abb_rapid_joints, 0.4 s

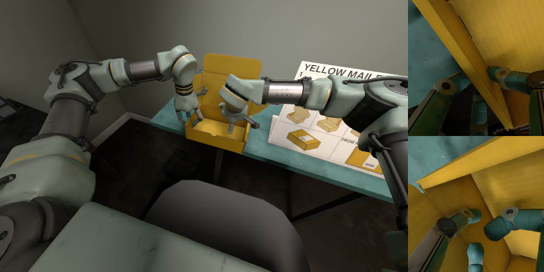R joints 98 9 -97 101 -147 103 122, 556 34 49, 53 -1 -85, -44 85 -28, 9, tips 0 0 147, 16 9 108, -17 9 108. L joints 94 43 -87 106 -125 116 -68, 484 212 41, 0 0 -100, -5 -100 0, 8, tips 0 24 143, 5 4 147, -5 4 147. Torso joints 250. Base. Head 17 49. Camera 101 25 442, 63 19 -76, 30 -96 0
T_ROB_R: MoveAbsJ [98.2,8.6,-97.1,100.9,-147.4,102.7,121.5], vmax, fine, tool0;
T_ROB_R: g_MoveTo 9.3;
T_ROB_R: Set_thumb [0.0,0.1,146.9];
T_ROB_R: Set_index [16.3,9.4,108.0];
T_ROB_R: Set_middle [-16.5,9.4,108.3];
T_ROB_L: MoveAbsJ [94.0,43.1,-87.2,105.9,-124.6,115.8,-68.3], vmax, fine, tool0;
T_ROB_L: g_MoveTo 7.7;
T_ROB_L: Set_thumb [0.0,23.6,143.1];
T_ROB_L: Set_index [4.6,3.5,147.3];
T_ROB_L: Set_middle [-5.0,3.6,147.3];
Set_torso [249.6];
Set_base [0.0,0.0,0.0];
Set_head [17.2,48.8];

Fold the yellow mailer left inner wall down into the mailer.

T_ROB_R: MoveAbsJ [98.1,8.6,-97.1,100.5,-147.2,102.4,121.4], vmax, fine, tool0;
T_ROB_R: g_MoveTo 9.8;
T_ROB_R: Set_thumb [0.0,-0.2,146.9];
T_ROB_R: Set_index [15.7,8.8,108.3];
T_ROB_R: Set_middle [-16.1,9.7,107.8];
T_ROB_L: MoveAbsJ [93.9,42.9,-87.2,105.4,-124.5,115.7,-68.6], vmax, fine, tool0;
T_ROB_L: g_MoveTo 35.7;
T_ROB_L: Set_thumb [0.0,10.2,136.9];
T_ROB_L: Set_index [-28.8,16.6,118.6];
T_ROB_L: Set_middle [28.9,16.6,118.5];
Set_base [5.6,-2.4,1.0];
